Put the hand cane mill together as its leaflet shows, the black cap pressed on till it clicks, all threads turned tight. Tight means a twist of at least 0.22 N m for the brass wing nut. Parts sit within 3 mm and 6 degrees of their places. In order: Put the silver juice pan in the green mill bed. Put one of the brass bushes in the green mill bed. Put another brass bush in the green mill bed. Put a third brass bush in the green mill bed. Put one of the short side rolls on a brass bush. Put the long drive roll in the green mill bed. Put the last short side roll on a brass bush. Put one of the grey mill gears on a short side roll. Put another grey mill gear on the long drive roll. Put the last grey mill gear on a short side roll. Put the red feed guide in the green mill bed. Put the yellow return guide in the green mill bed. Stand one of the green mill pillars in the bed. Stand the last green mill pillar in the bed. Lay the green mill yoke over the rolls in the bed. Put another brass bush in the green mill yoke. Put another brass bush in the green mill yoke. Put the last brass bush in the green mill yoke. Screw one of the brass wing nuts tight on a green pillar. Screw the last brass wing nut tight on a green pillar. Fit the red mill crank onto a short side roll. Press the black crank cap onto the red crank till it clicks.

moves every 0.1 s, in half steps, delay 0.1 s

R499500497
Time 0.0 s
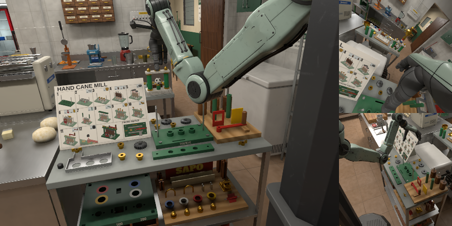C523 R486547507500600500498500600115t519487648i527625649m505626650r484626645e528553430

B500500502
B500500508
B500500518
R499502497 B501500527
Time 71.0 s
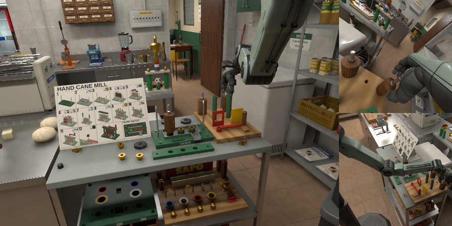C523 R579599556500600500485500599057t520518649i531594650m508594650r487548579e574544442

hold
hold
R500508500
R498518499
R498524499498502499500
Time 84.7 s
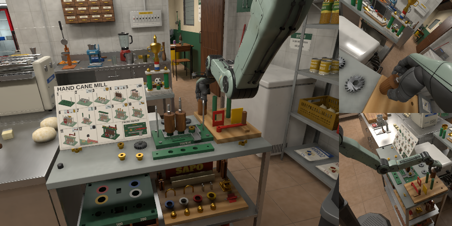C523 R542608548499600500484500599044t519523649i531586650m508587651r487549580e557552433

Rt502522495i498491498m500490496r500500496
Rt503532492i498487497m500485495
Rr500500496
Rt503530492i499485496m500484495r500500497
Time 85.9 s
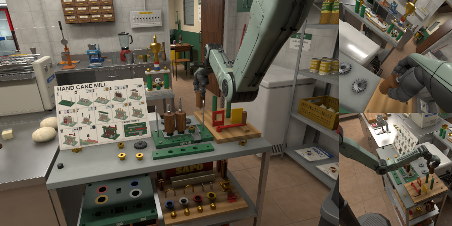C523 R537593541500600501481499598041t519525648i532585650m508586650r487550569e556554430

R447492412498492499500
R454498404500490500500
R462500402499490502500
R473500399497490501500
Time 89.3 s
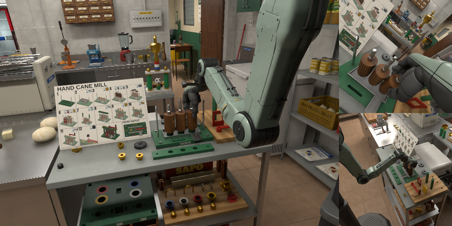C523 R522603496500600500469500595041t519525648i532585650m508586650r487551567e556572390

hold
R500502500t502516497i499493499m500492498
Rt500501500i500500501m500499500
Rt500499500i500501500m500501500
hold
Rt500500499i500501500m500501500
Rt500499500i500501500m500501500
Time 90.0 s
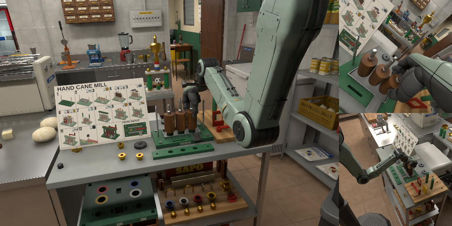C523 R522603497500600500469500595045t519523649i532586650m508587650r487551567e556572390

Rt500496500i500505500m500505500r500500501
Rt500492500i499508499m500509499r500498506
Rt500491500i499510500m500510500r500499506
Rt500494500r500499507
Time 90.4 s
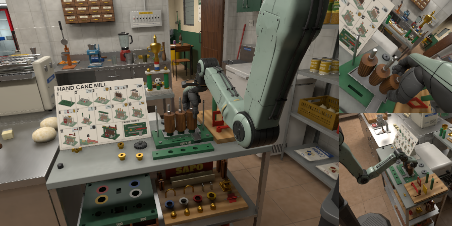C523 R522603496500600500469500595056t519518648i531593650m508594650r487550571e556572390

Rt500498500m500503500r500499507
hold
R500490500
R500476500
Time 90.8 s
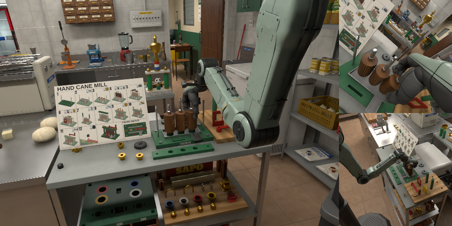C523 R522603496500600500469500595065t519514648i531598650m508599650r487548579e556572390

R500456500r500500501
R500436500
R497420505500502500500
R491410511
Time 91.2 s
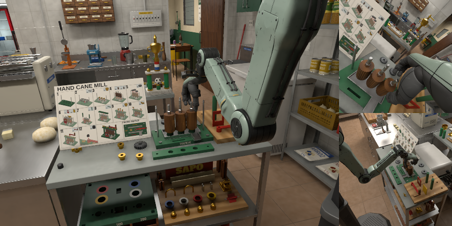C523 R522591497500600500469500595065t519514648i531598650m508599650r487548580e555571393

R474434529498504499500
R453480558498510499500
R438518575500514500500
R435532580500514500500
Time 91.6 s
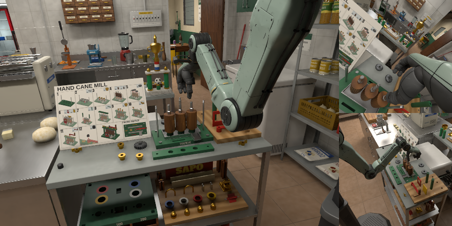C523 R515581506501600500475500597065t519514648i531598650m508599650r487548580e550567405

R436534579502514501500
R437534577502512501500
R439536574502512501500
R441538570503512502500
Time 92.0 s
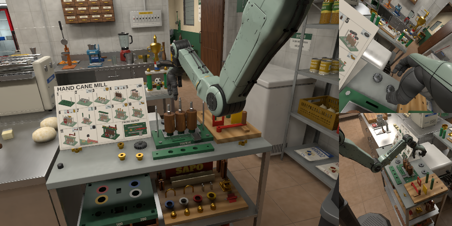C523 R501589523501600498484502599065t519514648i531598650m508599650r487548580e542560418

R449546561504510500500
R466562543503508499500
R480576523
R493584508503502502500
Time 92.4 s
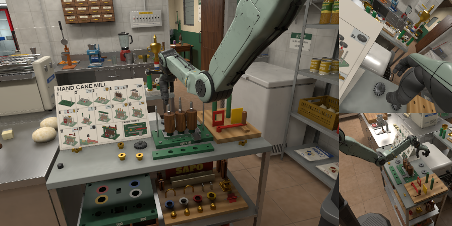C523 R491601535501600499491501600065t519514648i531598650m508599650r487548580e534552428

R500582500
R501572498
R500556500
R500536500
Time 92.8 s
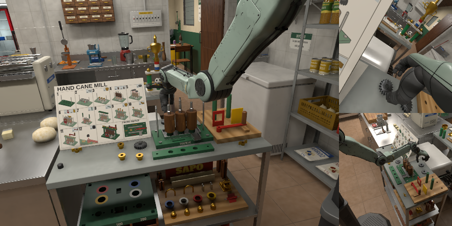C523 R491617536500600500492500600065t519514648i531598650m508599650r487548580e534551428

R501518498
R501506498
R501502498
hold
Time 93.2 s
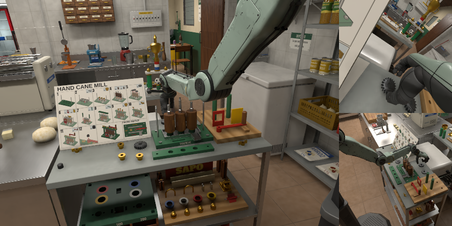C523 R491621536500600500492500600065t519514648i531598650m508599650r487548580e534551429

hold
hold
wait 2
R500510500
R500522500
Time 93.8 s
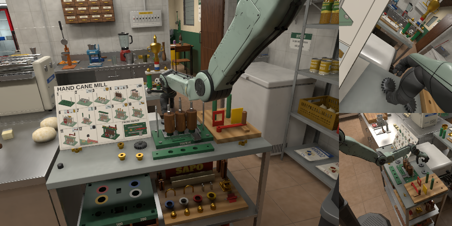C523 R491621535500600500492500600065t519514648i531598650m508599650r487548580e534551428

R500530500
R500532500
R500528500
R500520500
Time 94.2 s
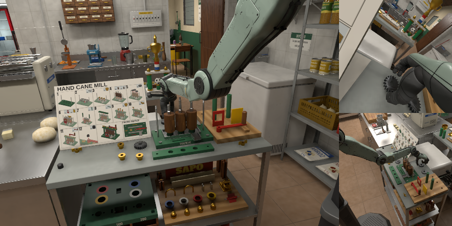C523 R491627536500600500492500600065t519514648i531598650m508599650r487548580e533550430

R500508500500500500500
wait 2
Rt500502500i500498500m500499500
Rt500506500i500495500m500495500
hold
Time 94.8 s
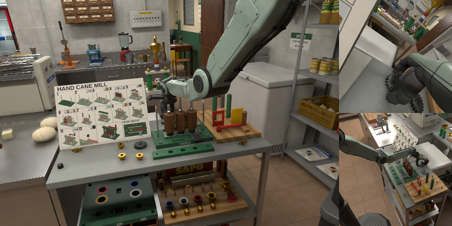C523 R491629536500600500492500600065t519514648i531598650m508599650r487548580e533549431

Ri500495500m500495500
Rt500504500i500495500m500495500
Ri500495500m500495500
Rt500499500i499500500m500495500
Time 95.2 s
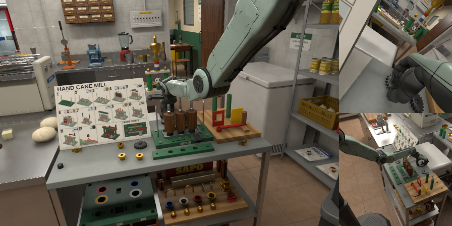C523 R491629536500600500492500600054t519519648i531592650m508593650r487548580e533549431

Rt501505500i499498500m500499500
Rt501515498i499493499m500495499r500500497
Rt502525495i499488498m500491497r500500496
Rt502526495i499488498m500489497
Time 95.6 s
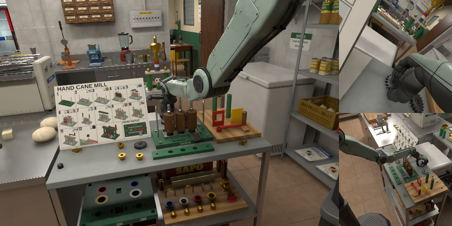C523 R491629536500600500492500600050t519521649i531590650m508591650r487548578e533549431

R500500500t502526494i499485497m500487496r500500496
R500498500t502525495
R500486500r500500497
R498468499r500501497
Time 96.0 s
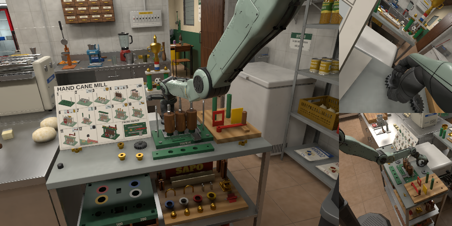C523 R491629536500600500492500600048t519522648i532589650m508590649r487548574e533549431

R500448496500498500500
R502430489500496500500m499488497r500501497
R503422479498492499500
R504420470498488499500r500501497
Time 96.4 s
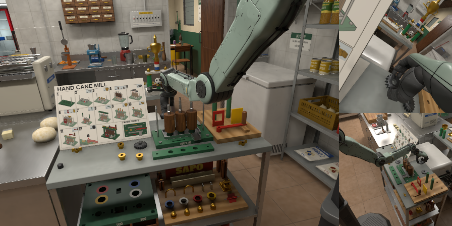C523 R491616534500600500490500599048t519522648i532589650m508590649r487549570e535552427

R505422459500482500500
R507422448500478500500
R507426439498476499500r500502499
R508430431497472501500
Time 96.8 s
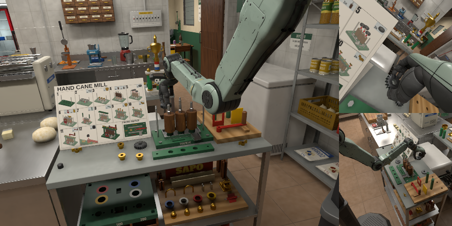C523 R492599524500600501476499597048t520522648i531589650m508589649r487550568e538558419

R510436423497468501500
R509444420498466499500
R509450420498466499500
R510454423497468498500
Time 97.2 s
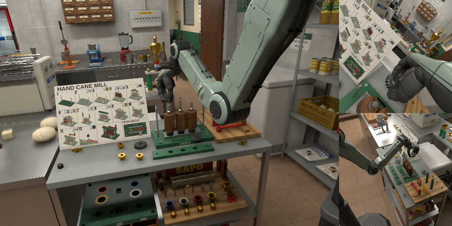C523 R494586507500600501453499588048t520522648i531589650m508589649r487552567e543564411

R509466429496470500500
R506480437497474501500
R504498456498482499500
R503514479498490499500
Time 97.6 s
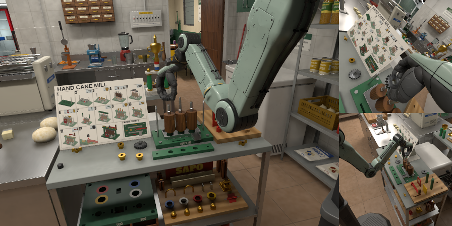C523 R496579492500600501436499577048t520522648i531589650m508589649r487552567e547567404

R500520496t501526494m500488497
R500518500497500501500
R500510500
hold
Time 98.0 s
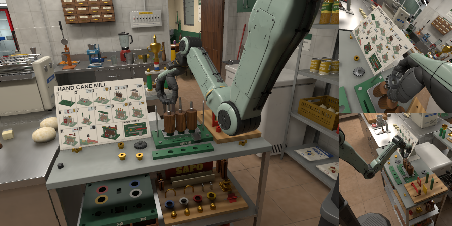C523 R496583491500600500434500575048t519522648i531589650m508590650r487552567e548568402

hold
hold
hold
hold
hold
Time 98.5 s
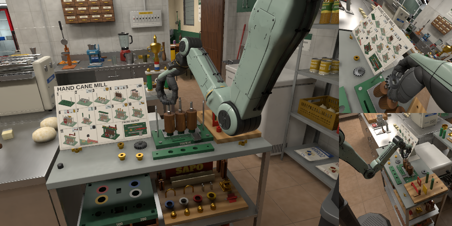C523 R496583491500600500434500575048t519522648i531589650m508590650r487552567e548568402

R500502500500498500500
R500506500
R500512500500498500500
R501518498
R501522498
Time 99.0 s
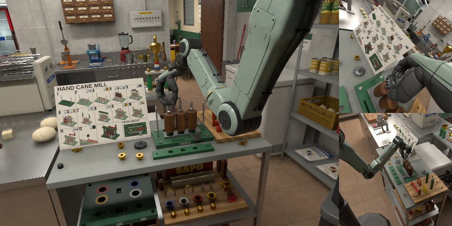C523 R496585491500600500433500574048t519522648i531589650m508590650r487552567e548568402

R500524500
R500522500
R500516500
R500508500
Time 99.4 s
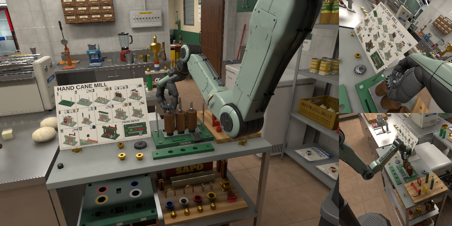C523 R496590491500600500433500574048t519522648i531589650m508590650r487552567e549569399

hold
hold
hold
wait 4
R501500498499500502500
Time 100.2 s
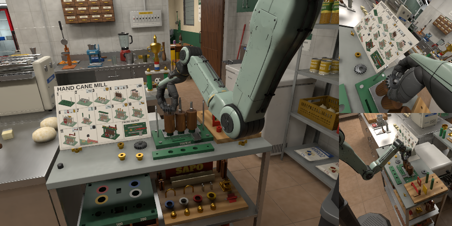C523 R496591491500600500433500574048t519522648i531589650m508590650r487552567e549569399

R501502498
R500506500
R500508500
R500508500
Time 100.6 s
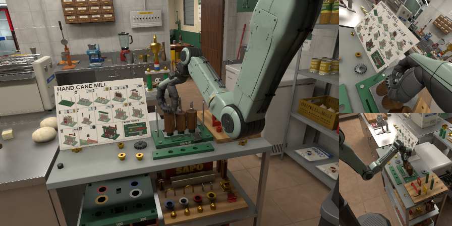C523 R496593491499600499433500574048t519522648i531589650m508590650r487552567e550569399

R500506500
R500506500
R500508500
R500508500
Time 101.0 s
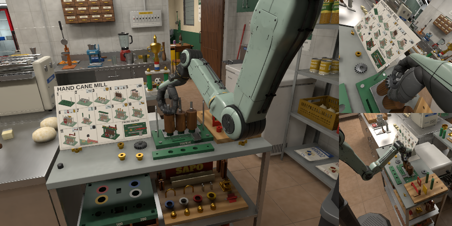C523 R496595491499600499433500574048t519522648i531589650m508590650r487552567e550569398

R500508500
R500508500
R500506500
hold
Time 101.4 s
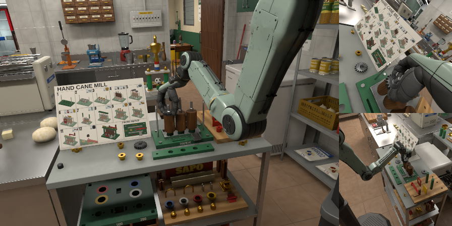C523 R496597491499600499433500574048t519522648i531589650m508590650r487552567e550570397

hold
Rt501513498i499493499m500494499
Rt501500500i500499500m500499500
Rt500499500i500501500m500501500
hold
Rt499500500i500501500m500501500
Ri500501500m500501500
Rt500496500i500505500m500505500r500500501
Rt501493500i499509500m500509500r500498505
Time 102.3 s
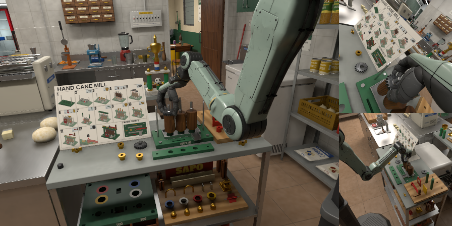C523 R496597491499600499433500574053t519519649i532591650m508592650r487552567e550570397

Rr500499506
Rt501497500i499503500m500503500r500499506
Rr500499506
Rt500501500r500498505
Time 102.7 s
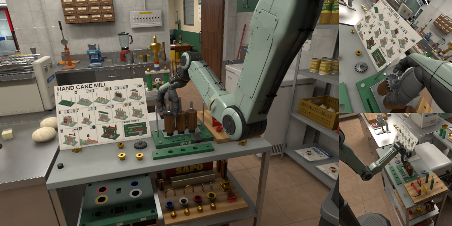C523 R496597491499600499433500574067t519513649i531599650m508600650r487551573e550570397

R498492499r500498505
R498478499
R500458500
R500438500
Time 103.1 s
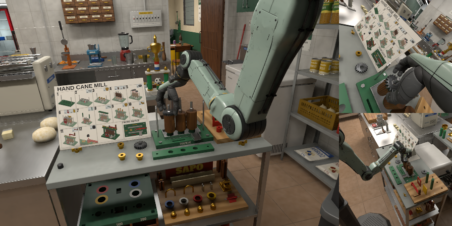C523 R496595490499600499433500574065t520514649i531599650m508599650r487548579e550569398

R502422504
R504410509498502499500
R514430531498508499500
R530474564500518500500
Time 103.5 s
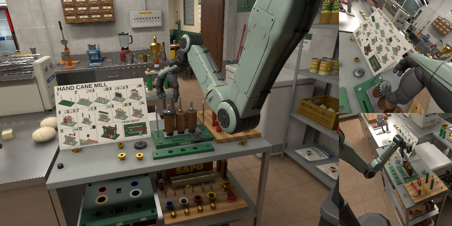C523 R497578491499600500434500575065t520514649i531598650m508599650r487548580e547567405

R542510584500524500500
R543526589500524500500
R543530589501524498500
R544532588501526498500
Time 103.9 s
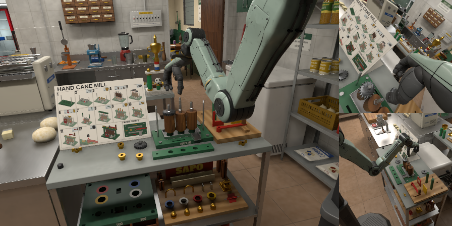C523 R504577508499600499446501584065t520514649i531598650m508599650r487548580e547563415

R542534587503526499500
R541536586503524499500
R536546574503520499500
R525562553503516499500
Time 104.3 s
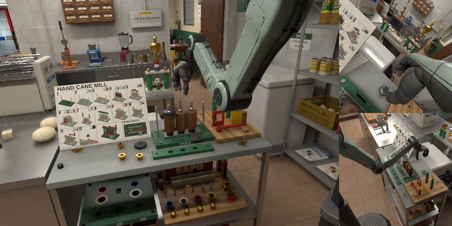C523 R514584527500600498463501593065t520514649i531598650m508599650r487548580e548558424

R515574530
R506582510503504499500
R500586500
R499586497
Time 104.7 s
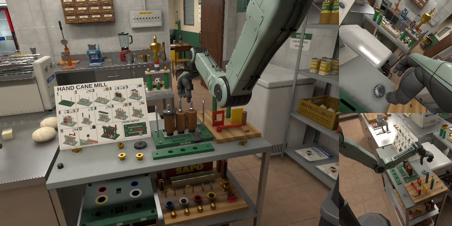C523 R518599535500600499470501595065t520514649i531598650m508599650r487548580e549557426

R499578497
R499566497
R499548497
R498530499
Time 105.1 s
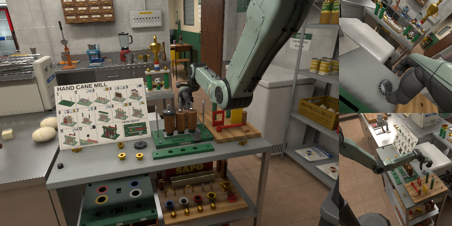C523 R518616535500600499470501595065t520514649i531598650m508599650r487548580e550558424

R498514499
R500504500
R501502498
hold
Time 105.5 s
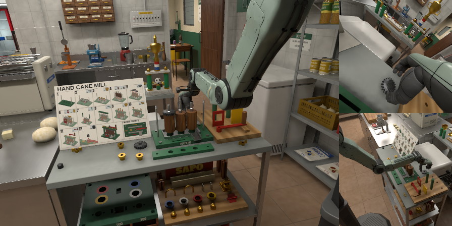C523 R518620535500600499470500595065t520514649i531598650m508599650r487548580e549558424

hold
hold
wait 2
R500510500
R500522500
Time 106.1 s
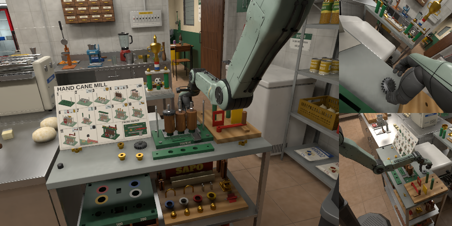C523 R518621535500600500470500595065t520514649i531598650m508599650r487548580e550558424

R500528500
R500530500
R500528500
R500520500
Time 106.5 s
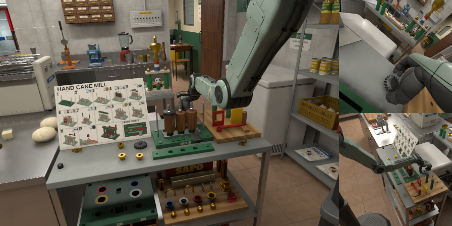C523 R518627535500600499470501595065t520514649i531598650m508599650r487548580e549557425

R500510500
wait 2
Rt500502500i500498500m501498500
Rt500505500i500495500m500495500
Rm500495500
